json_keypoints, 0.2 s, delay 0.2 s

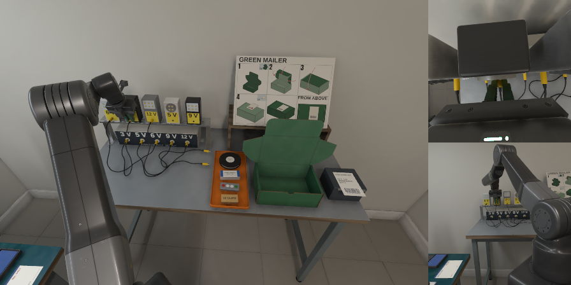R 737 -394 175, 25 -31 -92, -77 -63 0, 10. Base. Head -47 39. Camera -110 -63 696, 53 -57 -63, -73 -68 0
{"arm": {"points": [706.7, -357.0, 285.3, 748.6, -384.4, 175.2, 725.2, -403.7, 175.2]}, "base": [0.0, 0.0, 0.000], "head": [-0.816, 0.676]}

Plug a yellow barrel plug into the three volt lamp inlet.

{"arm": {"points": [706.0, -355.6, 284.1, 758.4, -376.8, 174.7, 716.4, -411.2, 174.8]}, "base": [0.1, -0.1, 0.000]}
